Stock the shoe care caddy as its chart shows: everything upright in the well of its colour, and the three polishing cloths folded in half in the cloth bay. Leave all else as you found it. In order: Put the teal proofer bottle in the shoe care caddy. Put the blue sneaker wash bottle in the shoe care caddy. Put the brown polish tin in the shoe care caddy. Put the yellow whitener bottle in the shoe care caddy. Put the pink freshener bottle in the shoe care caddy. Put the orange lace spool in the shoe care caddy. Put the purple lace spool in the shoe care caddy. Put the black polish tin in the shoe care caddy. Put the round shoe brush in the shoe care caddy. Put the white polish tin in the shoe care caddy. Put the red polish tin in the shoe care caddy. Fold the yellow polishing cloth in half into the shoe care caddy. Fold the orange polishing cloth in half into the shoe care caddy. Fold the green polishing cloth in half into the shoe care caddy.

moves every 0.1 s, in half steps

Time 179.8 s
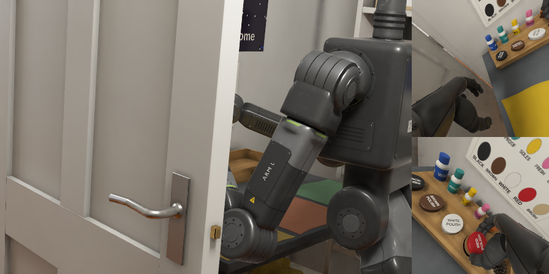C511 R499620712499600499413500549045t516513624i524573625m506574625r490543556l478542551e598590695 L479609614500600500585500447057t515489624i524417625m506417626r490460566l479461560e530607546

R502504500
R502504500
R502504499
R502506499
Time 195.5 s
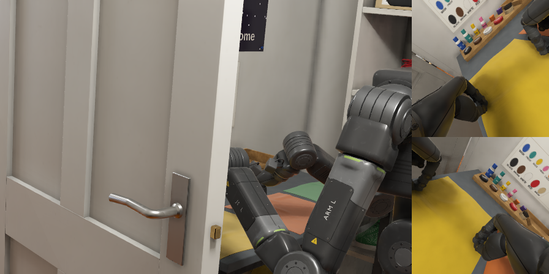C511 R539630643498600501417498555000t516538623i524545624m507544624r490541557l478541552e622615668 L505630606499600502565502424000t516462625i523454624m506450625r490459558l479460552e558620529

R502480500t501514495i497493497r500501499 L502480500r500499499l500499499
R502480500 L502480500r500499499l500499499
R500484500i498497498m500499497r499501499 L500482502
R500488502r499501499 L500486502r500499499
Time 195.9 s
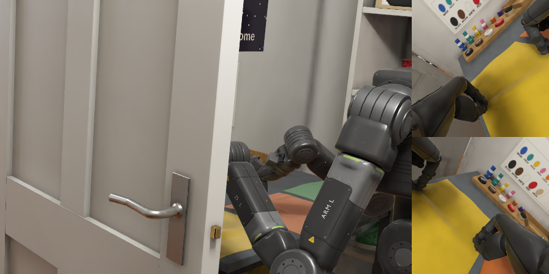C511 R540627643498600501417498555000t515539623i524545624m505544623r490542557l478541551e620614668 L505626606499600502564502424000t516462624i523454624m507450625r490458557l478458551e556619530

R500492502r499501499 Lr500499499
Rt501505499i499500500m501501501r500501498l500501498 L502496500
Rt500499500i500503501m501503502r500501499l500501499
Ri501504501r500500501l500500501
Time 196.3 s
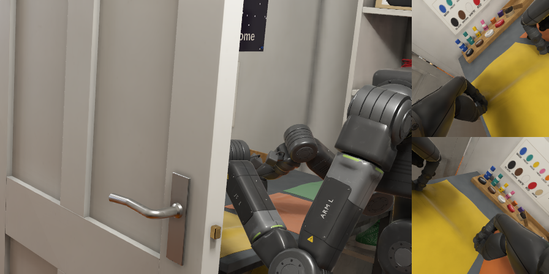C511 R539626643498600501417498555000t515538623i523546624m506547624r490543555l478542550e620614668 L505626606499600502564502424000t516462624i523454624m507450625r490457556l478458551e556619530

Rr500499503l501498503
Rr500499504l501498504
hold
Rr500500502
Rt501503500i500502500
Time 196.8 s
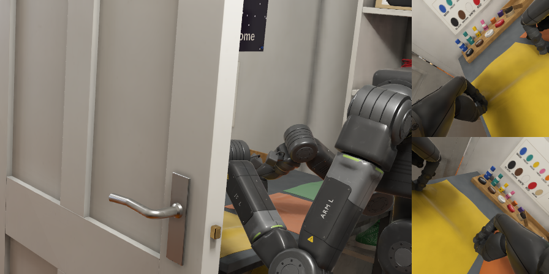C511 R539626643498600501417498555000t514537624i523546624m506548625r490542560l479540554e620614668 L505626605499600502564502424000t516462624i523454624m507450625r490457556l478458551e556619530

hold
hold
hold
hold
Rt501502499
Rl500500501
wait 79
Ri501504502 L501498502
Rt501498501i501507502m500505501r500499501 Lt500489496i499500500m499502498r500500501l500500501
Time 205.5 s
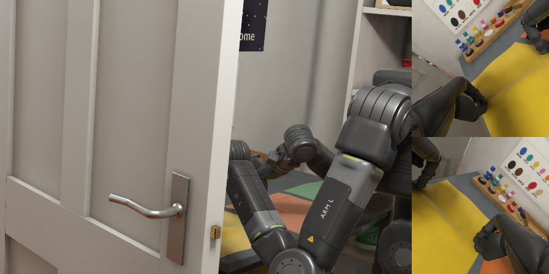C511 R539626643498600501417498555000t515538623i523548625m506549625r490542560l478540555e620614668 L505626606499600502564502424000t516462624i523454624m507450625r490457556l478458551e556619530

R502500500t501488501i502516502m501517501r500499503l500500502 Lt499506499i502486502m500487500r500501504l500501503
R502500500499500498500t500479501i502525501m500527501r500499505 L499500504498500500500t499520500i503470502m500476500r500502508l501502507
Rt500481500i501524499m500521500 Lt499525500i501475500m500473500r500501505
R500500500i499517499m500515500r500500502l500500502 L499500504t500519500i500480499
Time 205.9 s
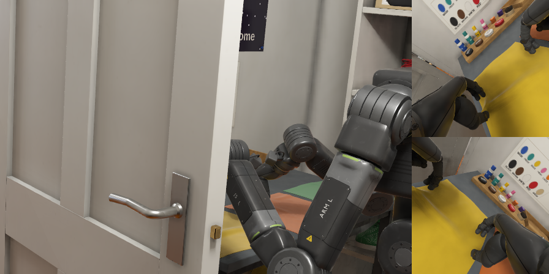C511 R540626643499600501417499555040t515519624i525573626m506573626r490540565l478540557e620614668 L505626606499600501564501424038t515480624i525428626m506426625r490459563l479460557e555619531

Rt500495500r500500502 L501498504499500498500t500508500i498492499m500492500r500500502l500501502
R502502499r500500501 L501498504l500500502
R502500499499500498500 L501498504
Rl501499501 L499500504498500500500i500499500r500500502l500500501
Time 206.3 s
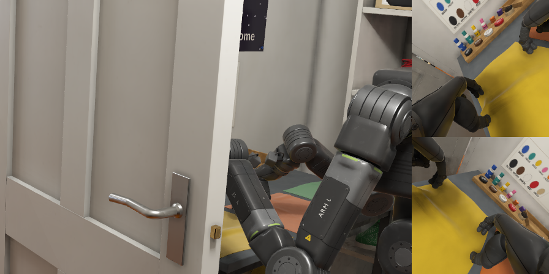C511 R540627642500600500417500555047t515515625i524578626m507578626r490540566l478540558e620614667 L505626607500600500564500424048t515485624i523422625m506422625r490459564l479461559e555619532

R500500500
L499500504r500501501
hold
R502500500498500500500
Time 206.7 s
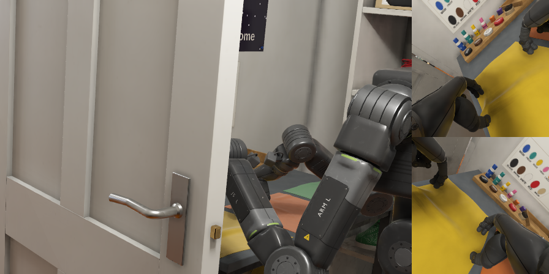C511 R540627642500600500417500555047t515515625i523578626m507578626r490540566l479539559e619614667 L505626607500600500564500424048t515485624i524422625m506422625r490460566l478461560e554619532

hold
hold
hold
R502500500 L501502502
R502504500 L501506502
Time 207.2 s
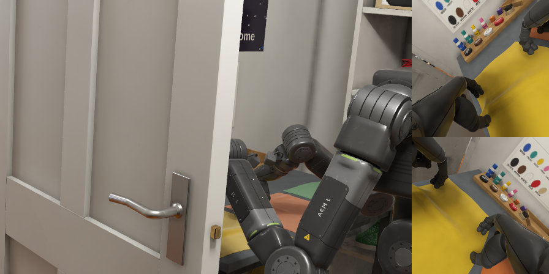C511 R540627642500600499417501555047t515515625i523578626m507578626r490540566l479539559e620614667 L505627607500600500564500424048t515485624i524422625m506422625r490460566l478461560e554619532

R501508502 L501510502
R500510502 L502510500
R500512502e503498505 L502512500
R500512500 L502512500
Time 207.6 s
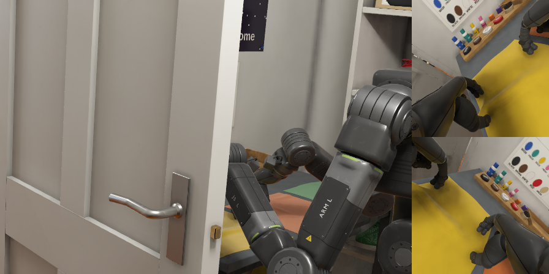C511 R539630642501600499417501555047t515515625i523578626m507578626r490540566l479539559e620615667 L505629607500600500564499424048t515485624i524422625m506422625r490460566l478461560e555619532

R501512502 L501512502
R502510500 L501510502
R502506500 L500506502
R502506500 L500504500
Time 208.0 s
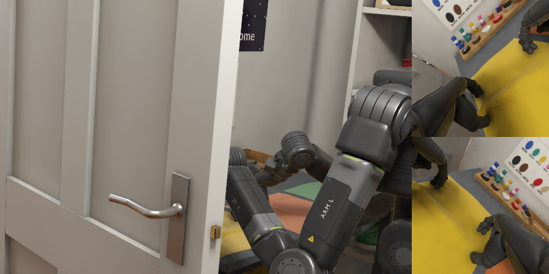C511 R539631642500600499417500555047t515516625i523578626m507578625r490540566l479539559e621615667 L505631607500600500564500424048t515485624i524422625m506422625r490460566l478461560e556619531

hold
R502506500500500498500
Ri500501500m499501500
hold
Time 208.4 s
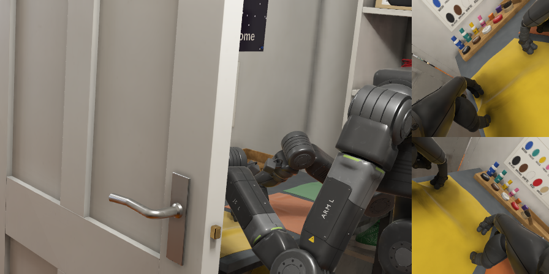C511 R539631642500600500417500555047t515516624i523578625m506578625r490540566l479539559e621615667 L505631607500600500564500424048t515485624i524422625m506422625r490460566l478461560e557619531

hold
Rt500506500i500494500m500494500 Lt500494500i500506500m500505500
Rt500511500i500489500m500489500 Lt500489500i500511500m500511500
Rt500504500i500498500m500498500 Lt500496500i500502500m500502500
R502506500t501510498i500494499m500497499r500500498l500500498 Lt501492499i499504499m500504499r500499498l501500498
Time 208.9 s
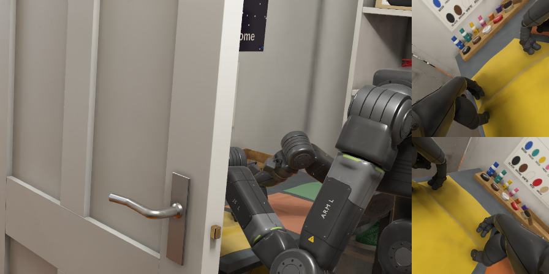C511 R539631643500600500417500556039t515520625i524576626m506572625r490540566l479539559e621615667 L505631607500600500564500424037t515478624i524427626m506427625r490460566l478461560e557619531

Rt501513497i499491498m500497498r500500497 Lt501489498i499506499m500506499r500500497
Rl501500497 Lm500506499l501500497
Rr500500497 Lr500500497l501500497
Ri500493499m500498500r500500497l501501498 L502504499t500495499i500508499m500503499r500500497
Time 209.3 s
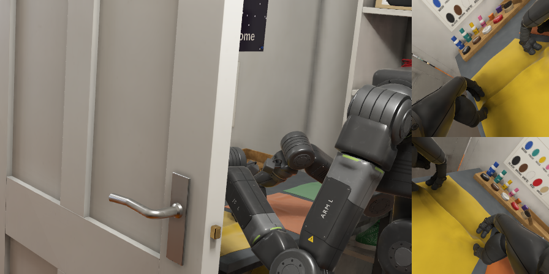C511 R539631643500600500417500556022t516533622i523573625m506568623r490540562l479539556e621615667 L505631607500600500564500424023t516468623i524428625m506433624r490460562l479461556e557620531

Rt500501500l501500498 L502504499m500503500r500500497l501500498
Rt500501500i500493499m500498500r500500497l500500498 Lr500500497l500500498
R504506499t500502500i499493499l500500498 Lt500497500i499507499m500503500l500500498
Rm500498500r500501497l500500498 L502506499i499507499r500499497l500500498
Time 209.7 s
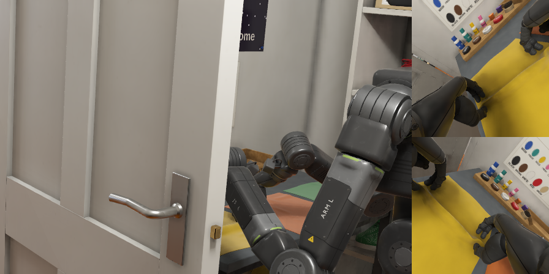C511 R539631643500600500417500556019t516534622i524570625m506566623r490540559l479540554e621615667 L504631607500600500565501424016t516465622i524431625m506436624r491460559l479461554e557620531

Ri499493499l500501498 Li499507499l500499498
Rt500501500m500498500r500501498l500501498 Lt499500500
Rt500502500i499493499 Lt499502501r499498499
Rr499501498l500501499 Lt499504501i500504500m500499501r499498501l500499500
Ri499493499m500499500 Lt500504501r499499502l500500502
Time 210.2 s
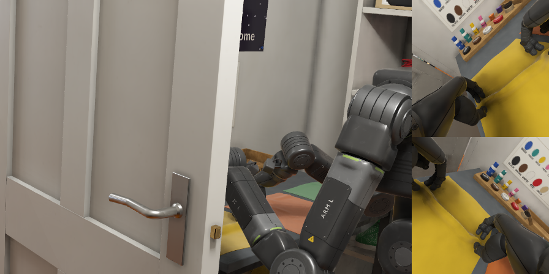C511 R539631643499600500417500556015t516536622i523569625m506564623r490541557l478541551e621615667 L504631608499600501565501424017t515466623i524432626m506436624r490458558l479460552e557620531

Ri500493499 Lr500501503l500500503
Rt500499500r500502499 Lr500501503
Rr500501500 Li499505499m500501500r500501503l501500503
Rt500502500i499493499m500499500 Lt500496499i499507498m500503499l501500501
